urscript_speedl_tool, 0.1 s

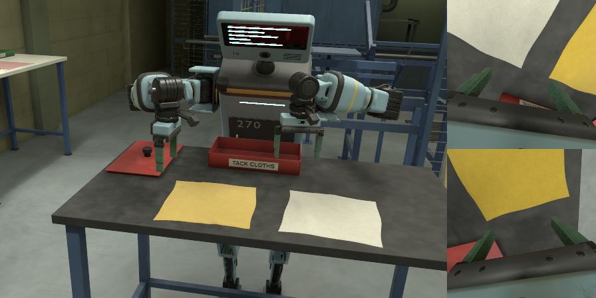R -148 459 1161, -2 100 -1, -20 -1 -98, 110. L 236 444 1206, 0 100 0, -100 0 -1, 110. Base. Camera 578, 1 34 94, 100 -4 0

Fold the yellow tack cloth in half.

speedl(in_tool([0.008, 0.012, 0.026, 0.00, 0.00, -0.03]), a=5) # right
rq_move(4) # right
speedl(in_tool([0.051, 0.089, 0.031, 0.00, -0.01, -0.72]), a=5) # left
rq_move(5) # left
set_base([0.000, 0.000, 0.00])
